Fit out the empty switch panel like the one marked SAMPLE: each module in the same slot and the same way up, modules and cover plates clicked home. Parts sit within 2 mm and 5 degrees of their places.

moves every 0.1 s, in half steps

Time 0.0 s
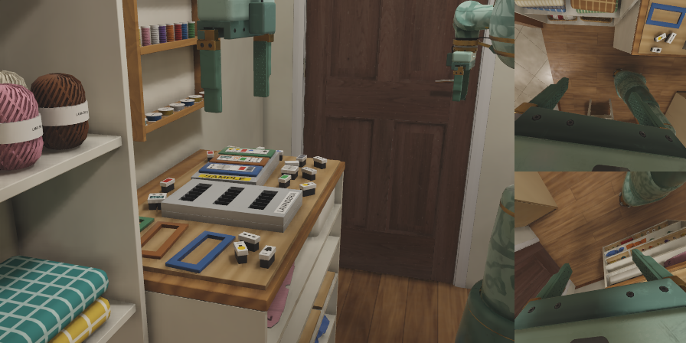C518 R644572626500600500451500413110e689505570 L491535416499600500548500587110e555471384

hold
R500504500 L500504500
R500512500e509506508 L500512500e497504497
R500526500e515516515 L500526500e496512494
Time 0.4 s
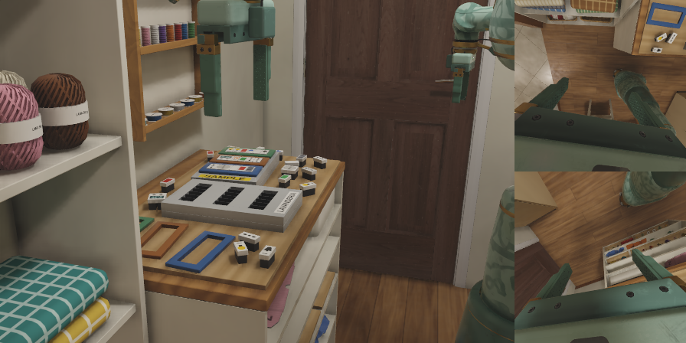C518 R644574626500600500451500413110e689505571 L491537416499600500548500587110e555472384

R501538498e515526515 L500538500e496524494
R500548500e511530516 L500548500e496534498
R500552500e509532515 L501552498e498538499
R500546500e508534512 L502546501e499536497
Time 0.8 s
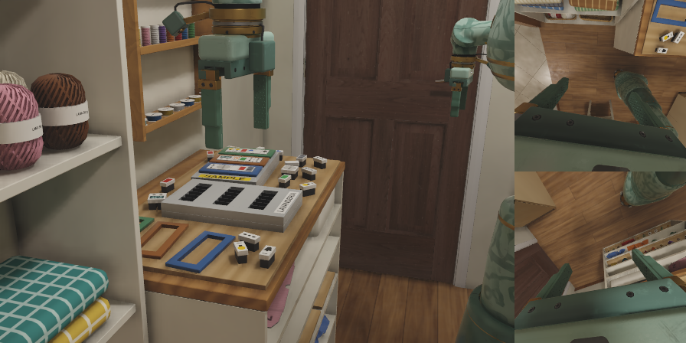C518 R644584626501600500451500413110e691511574 L491547416499600500548500587110e554479383

R501544498e507534509 L500542500e498536499
R500540500e507532509 L500540500e498536499
R502540501e507532509 L500540500e498536499
R500540500e507532509 L500540500e499536497
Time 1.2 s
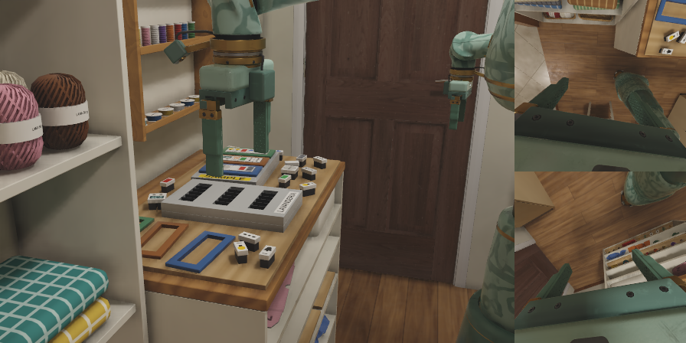C518 R644593626501600500451500413110e693518576 L491556416499600500548500588110e554486383

R500540500e507532509 L500540500e499536497
R500538500e507532509 L500540500e499536497
R500540500e506532511 L500540500e499536497
R500540500e508530512 L502538501e499536497
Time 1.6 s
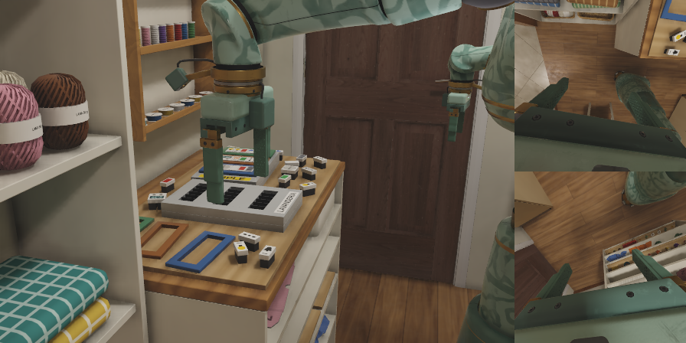C518 R644602626500600500451500413110e694525578 L491565416499600500548500587110e553494383

R501540498e509528515 L502540501e499536497
R501538498e510526517 L500538500e497534497
R500530500e513522521 L501530498e498530495
R500518500e513506521 L501518498e498518495
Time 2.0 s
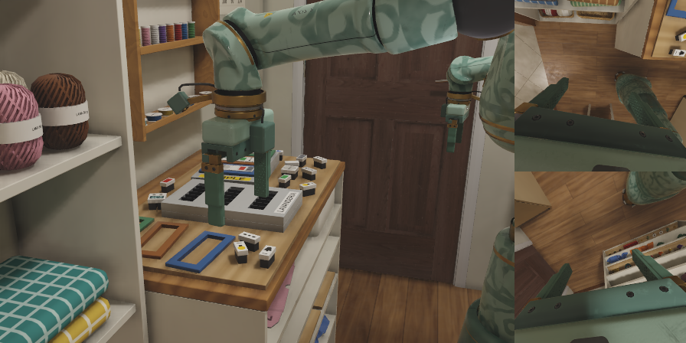C518 R644609626501600500451501413110e696531582 L491572416499600500548500588110e553501382

Re506494516
hold
L500500500
hold
hold
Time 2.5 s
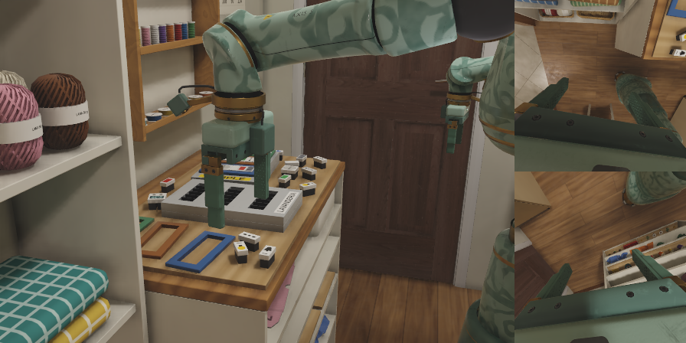C518 R644609626500600500451500413110e697530584 L491572416499600500548500587110e553502382

hold
L502504501
R500498500e505506504 L502510501e498508499
Re508510506 L500516500e498514499
Re510512507 L500520500e498520499
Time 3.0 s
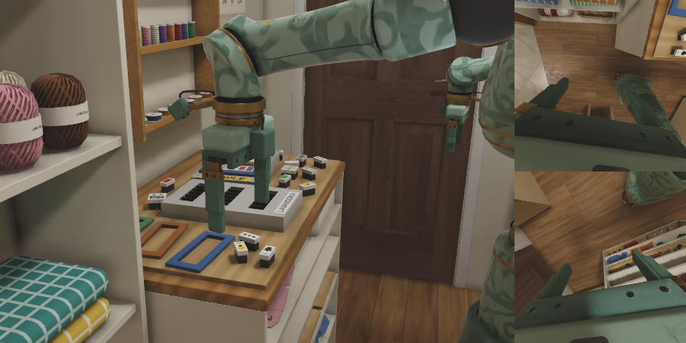C518 R644609626500600500451500413110e698531584 L491574416499600500548500587110e552503382

Re512512507 L500524500e498522499
Re511514509 L501530498e498528499
Re513516510 L500534500e498532499
Re513518510 L500538500e498534499
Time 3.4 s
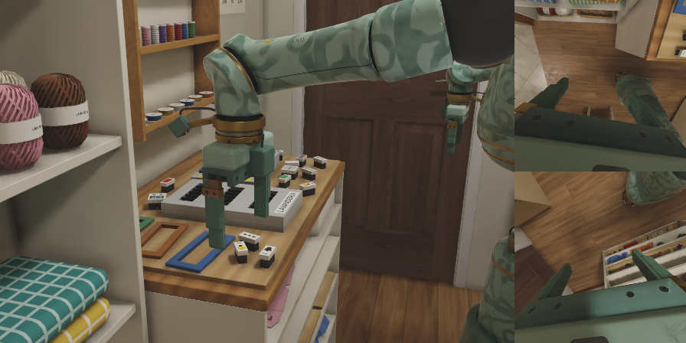C518 R644609626500600500451501413110e701534586 L491580416499600500548500587110e552509382

R500498500e512518512 L500540500e498536499
Re512518512 L501540498e498538499
Re511518514 L501542498e498540499
Re511518514 L500544500e498540499
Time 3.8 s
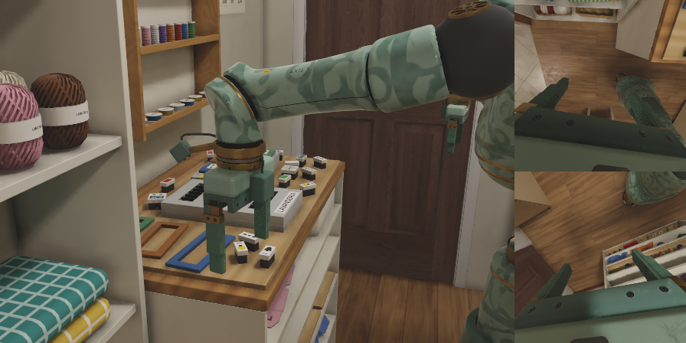C518 R644609626500600500451501413110e704538588 L491589416499600500548500587110e552517381

Re511516514 L500546500e498540499
Re510516513 L500544500e498540499
Re510516513 L500542500e498538499
Re508516512 L500540500e496536498
